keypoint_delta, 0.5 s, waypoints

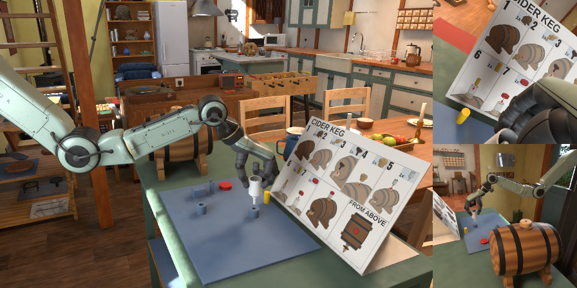R 108 445 850, 1 100 1, 99 -1 17, 29, tips 19 32 148, 31 79 150, 8 80 149, -14 50 70. Camera 569, 0 36 93, 100 1 0

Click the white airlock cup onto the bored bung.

R485456521516499502484499499t504537487i497480494m499482493r500502497
